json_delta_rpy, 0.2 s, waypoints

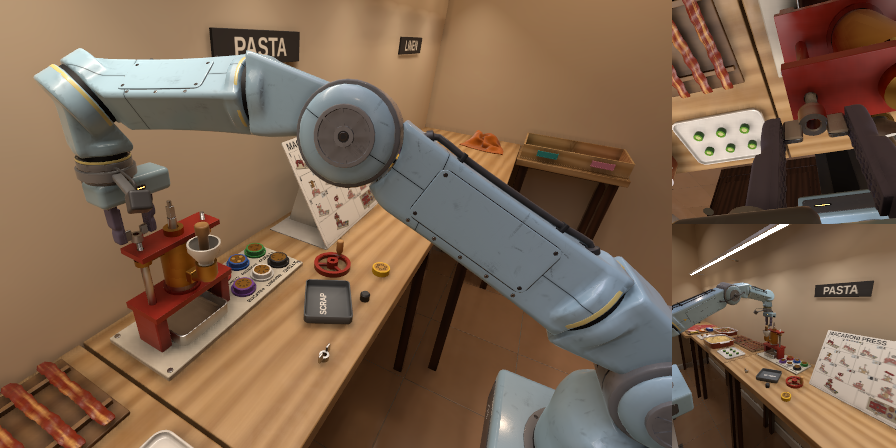R 731 123 243, -1 1 -100, -3 -100 -1, 37. Base. Camera 266 385 528, 38 -79 -48, -88 -46 7

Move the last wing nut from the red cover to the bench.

{"arm": {"position": {"x": -8.1, "y": 26.4, "z": 1.4}, "rotation": {"roll": -0.3, "pitch": -0.2, "yaw": -0.2}, "grip": 0.00}, "base": {"forward": 0.0, "left": 0.2, "turn_left": 0.0}}
